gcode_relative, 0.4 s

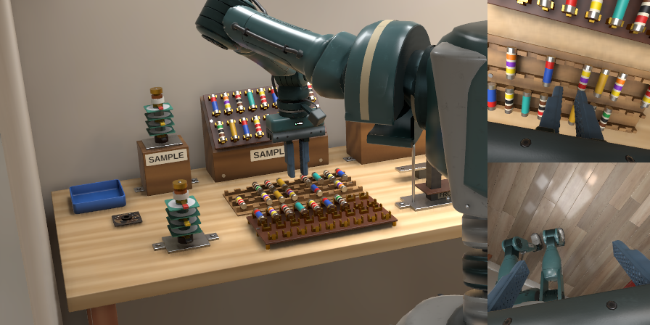R 306 -294 289, 0 0 -100, 0 -100 0, 110. L 386 536 61, 0 -1 -100, -71 71 0, 17. Base. Camera -1017 -179 648, 81 48 -34, 49 -87 -7

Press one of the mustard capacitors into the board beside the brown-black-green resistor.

T2 G91 G1 X16.3 Y40.7 Z-10.6 A-0.1 B-0.2 C0.1 S16.9
